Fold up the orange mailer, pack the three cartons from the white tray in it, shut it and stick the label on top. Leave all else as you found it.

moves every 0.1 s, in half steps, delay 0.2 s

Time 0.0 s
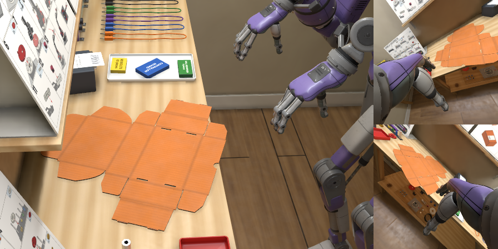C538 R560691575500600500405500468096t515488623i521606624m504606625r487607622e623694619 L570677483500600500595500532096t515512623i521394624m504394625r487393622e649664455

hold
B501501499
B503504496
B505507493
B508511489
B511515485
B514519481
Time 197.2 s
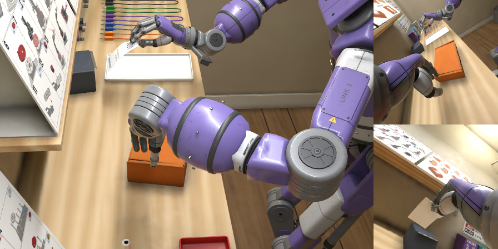C538 R475688578408537486464407494000t515542624i520554625m504553625r488549621e580667632 L490693468500600500524500403034t515478624i521429625m504428625r487428622e558646411

R553498409501512502500e513554441
R548500406500512503500e508556430
R541502401500512503500
R535504400500512500500
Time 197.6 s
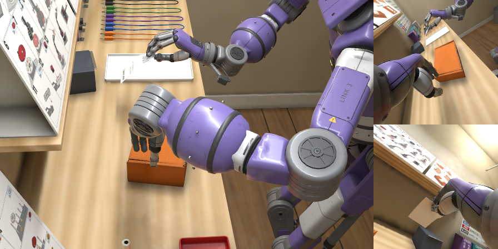C538 R487688559407536495464407498000t515542624i520554625m504553625r488549621e585678622 L490692468500600500524500403034t515478624i521429625m504428625r487428622e558646411

R532504400500512500500
R532506400498512501500e503542397
R530508397500510503500e499532395
R523512401501508502500e497522399
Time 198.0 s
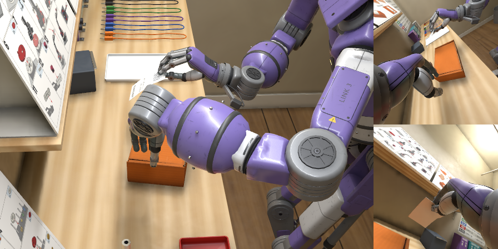C538 R495688538406535504465406501000t515542624i520554625m504553625r488549621e587690602 L490692468500600500524500403034t515478624i521429625m504428625r487428622e558646411

R510518414t501509497e495514412
R499522432e489508433
R495522451499500498500e488502452
R495516464
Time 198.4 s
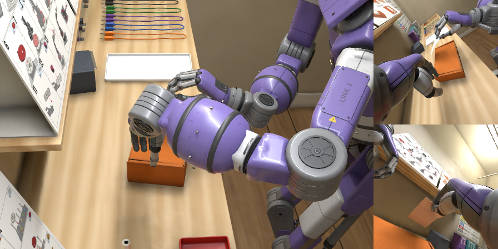C538 R500691518406534510466406504000t515542624i520554625m504553625r488549621e586695581 L490692468500600500524500403034t515478624i521429625m504428625r487428622e558646411

R499508480
hold
hold
hold
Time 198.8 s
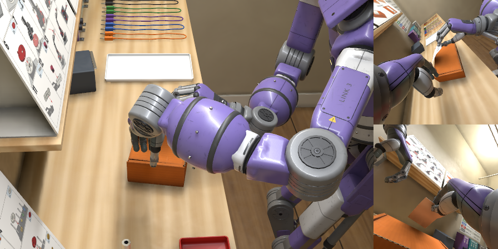C538 R499694510407534510466406504000t515542624i520554625m504553625r488549621e584696573 L490692468500600500524500403034t515478624i521429625m504428625r487428622e558646411

R504516499 L490506543500508500500
R510530499 L481514588500514500500
R511534501501500502500 L478518609500516500500e436532558
R511530501501500504500 L478520606500516500500e441526560
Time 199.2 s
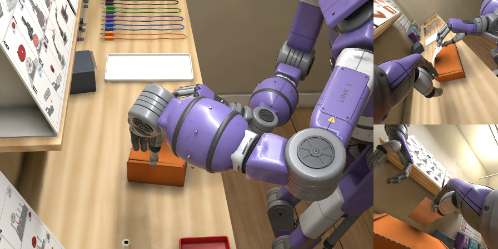C538 R500695510407534510466406504000t515542624i520554625m504553625r488549621e585696573 L489693471500600500522500402034t515478624i521429625m504428625r487428622e556647413

R514530498500500506500 L486528602501516502500
R516530497 L493540602501516502500
R514528498 L499550596500516503500
R513524499500500500500 L504554587498516501500
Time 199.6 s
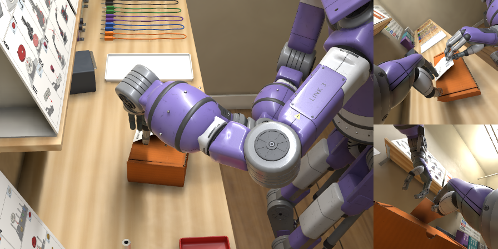C538 R502702510406532510468405504000t515542624i520554625m504553625r488549621e585696572 L485698494500600500510500401034t515478624i521429625m504428625r487428622e543654426

R506514500 L503548553
R502506499 L503540519
L502532496498500501500
Rt501507497i500494497m500497498 L499526490496500501500
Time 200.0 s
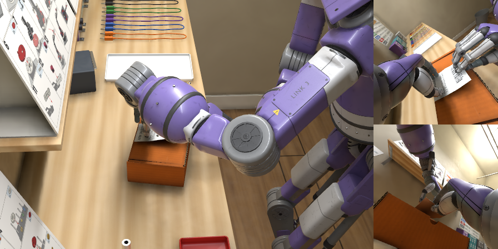C538 R505707509406531510469405504000t515542624i520554625m504553625r488549621e587696571 L486709511500600499500499400034t515478624i521429625m504428625r487428622e537661439

Rt500503499i500498499m500499499 L501526489
Rt499500500i500501500m500501500r500501500 L501526489
Rt500499500i500502501m500501500r500502500
Rt500499500i500503501m500502500r500503500 Lt498501500
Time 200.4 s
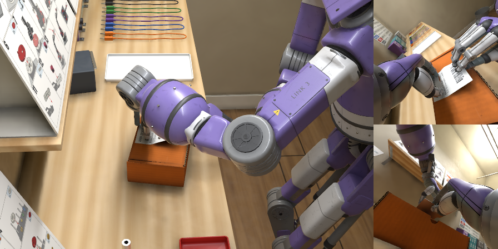C538 R505707509406531510469405504000t516541624i521553624m504553625r488549621e586696571 L486711512499600499500499400034t516477624i521429625m504429625r487428622e538661440

Rt500498500i500504500m500503500r500503500
Rt499494500i500506500m500507500r500507500
Rt499492500r500509500
Rt499492499r500508501
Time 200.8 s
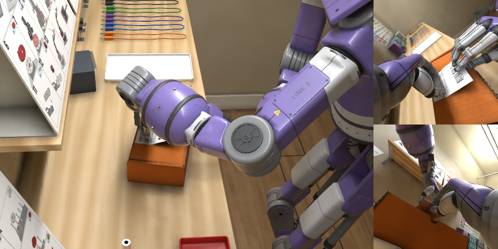C538 R505707509406531510469405504001t516539624i520556625m504555625r488552621e587696571 L486711512499600500500500400034t516478624i521429625m504429625r487428622e538662440

Rt499494499m500502500
Rt499496500i500501500 Lt497501501i500500501m499500502
hold
Rt499500500r499501500
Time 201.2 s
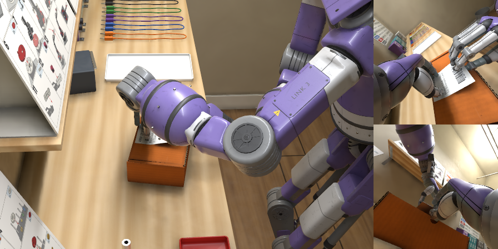C538 R505707509406531510469405504016t516530624i521561625m504561625r488561622e586696571 L486711512499600500500500400034t516478624i521429625m504429625r487428622e538662440

Lm500499501
Rt499502500
Rt499503500 Lt497502500
hold
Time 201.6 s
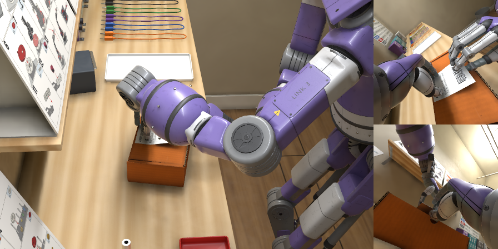C538 R505707509406531510469405504018t515528624i521561625m504562625r487562622e587696571 L486710512499600500500500400034t516477625i521429626m504429625r487428622e538662440

Rt499503500
hold
Lt496502499
Li500499500
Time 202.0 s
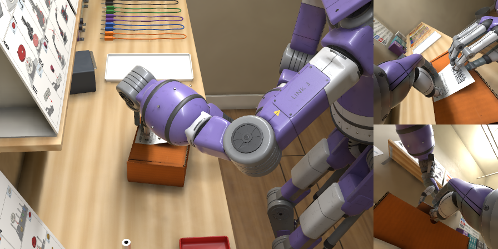C538 R505707509406531510469405504015t515531624i521561625m504562625r487562622e587696571 L486711512499600500500500400034t516477625i521429626m504429625r487428622e538662440

hold
hold
R500498500 Lt500501500
R503496500 Lt501501500
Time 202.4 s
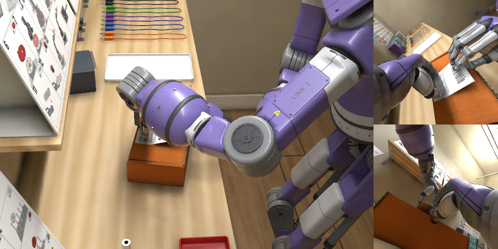C538 R505707509406531510469405504014t515533624i521561625m504562625r487562622e587696571 L486711512499600500500500400035t513479624i521429625m504429625r487428622e538662440

R507494499 Lt502495500i500502500m500501500
R509496498t498501500 Lt502491499i500505499m500502500
R513496497 Lt502488498i500507499m500503500
R516496497
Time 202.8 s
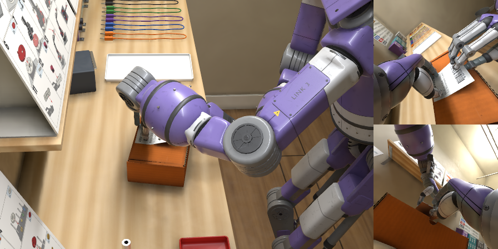C538 R505706509406531510469405504016t515531625i521561625m504562625r487562622e587696571 L485711512499600500500500400035t513479624i521429625m504429625r487428622e538662440

R519496497t499504499 Lt501494499i499505499
R522496494t501505498 Lt500501501i499499501m500498501
R530496492t501506498e511500504 Lt500504501i500497501m500496501
R536496495t501501499 Lt500506502m500496502
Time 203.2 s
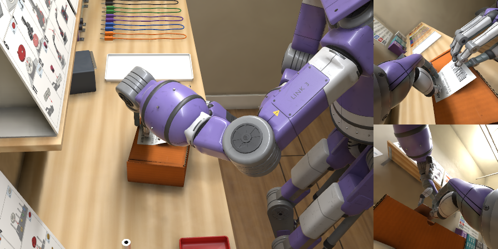C538 R507705509405531510469405504018t513528626i521561625m504562625r487562622e588696572 L485711512499600500500500400019t516468622i521434624m504434623r487428622e538662440

R551492495t501499500 Lt500507502i500496502
R563490493t501498501 Lt499507502
R543492494 Lt499508502
hold
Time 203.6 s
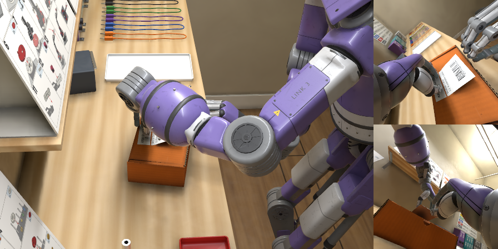C538 R516704508406531510469405504014t514533624i521561625m504562625r487562622e593696572 L485711511499600500500500400020t516468623i521434624m504433623r487428622e538662440

Li500496501m500496501
R497500500 Li500495501
hold
Lt499507501
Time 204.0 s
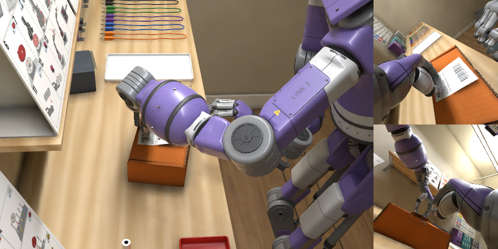C538 R522703507406531510469405504015t515532625i521561625m504562625r487562622e596696573 L485711511499600499500499400022t516470623i521434624m504433624r487428622e538662440

Re480500504
Re465500509
R500500506t500498500i500503500m500502500r500502500e466500516
R513488539500496494500t500492500i500508500m500508500r500508500e492496558 L503514497499500498500
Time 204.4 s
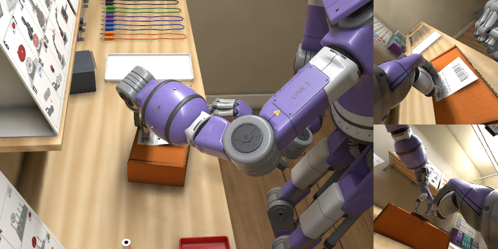C538 R522703507406531510469405504015t515532625i521561625m504562625r487562622e595696573 L485711511499600499500499400023t516470623i521433624m504432624r487428622e538661440

R526474578501492489500t500487500i500513500m500513500r501510500e517488602 L508504501502500499500
R524466601499490487500t500484500i500516500m500515500r500516500e524478622 L533490501
R515466606499490487500m500511500e518466625 L557480495
R502468606501492489500e517454620 L550494494t500502500
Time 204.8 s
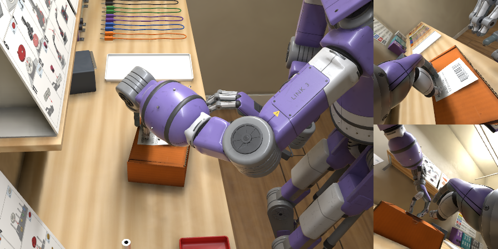C538 R525700515407535507465406503029t515525625i521569625m504569625r487569622e593695585 L486711511499600500500500400027t515473623i521432625m504431624r487428622e538662439

R493472604501492489500e515444614 L527520495
R488474608499492487500e505430615 L510532494499500498500
R487476607499492487500 L503528492496500498500
R487474607499492490500 L502524490494500500500
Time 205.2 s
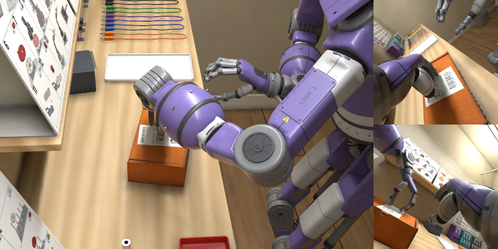C538 R526694538410544500456410500051t515514625i521580625m504580625r487581622e597686612 L495710510499600500500500400033t514477624i521429625m504429625r487428622e543662434

R486476597499492490500 Lt501501501i500499501
R490484559 Lm499499501
R494494521500500497500 L501522492t501502501
L502514496499500498500
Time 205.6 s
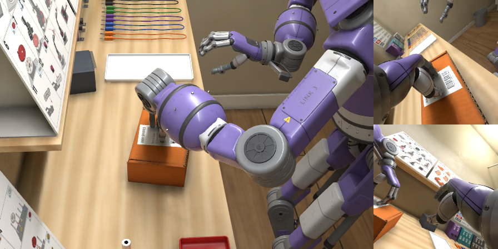C538 R524688560415552494448414497052t515514625i521580625m504580625r487581622e596665635 L495711510499600500500500400033t515477624i521429625m504429624r487428622e543662434

L507504499500500497500
L533490498t501503501m500499502
L556478497
L549492495m501500500
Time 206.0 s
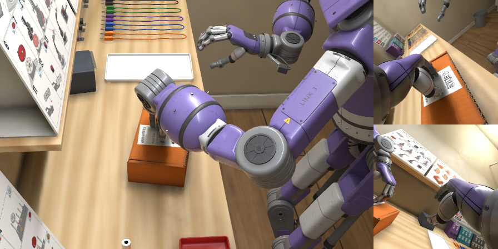C538 R523688563415553494447415497052t515514625i521580625m504580625r487581622e596662637 L496711510500600500500500400033t514477624i521429626m503428625r487428622e544663433

L530520495t500499500m500501499
L510532494497500500500t500499499m500501499
L502528493496500501500
L501522492
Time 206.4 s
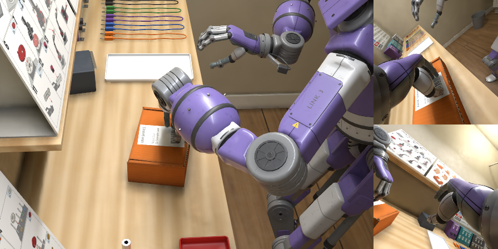C538 R523687563415553494447415497052t515514625i521580625m504580625r487581622e596662637 L505710509500600500500500400036t515479625i521428626m504428626r487428622e548663429

L499522490
hold
hold
Li499501500
